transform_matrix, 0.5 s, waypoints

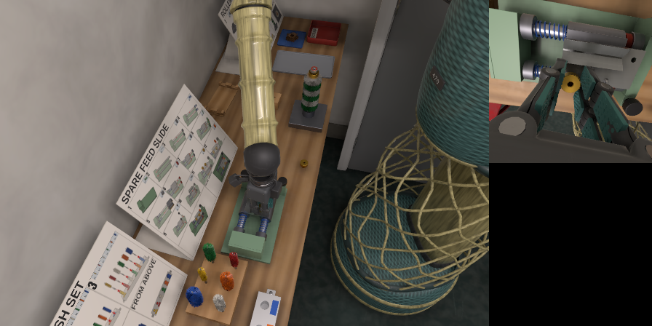R 635 118 100, 0 0 -100, -49 -87 0, 22. Base. Camera 694 617 1021, -2 -58 -82, -99 11 -5
matrix: 0.871 -0.491 0.002 0.635 -0.491 -0.871 -0.003 0.118 0.003 0.002 -1.000 0.100; gripper: 0.022
base: 0.000 0.000 0.000

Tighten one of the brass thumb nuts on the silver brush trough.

matrix: 0.042 -0.999 -0.002 0.634 -0.999 -0.042 -0.002 0.118 0.002 0.002 -1.000 0.101; gripper: 0.013
base: 0.000 0.000 0.001
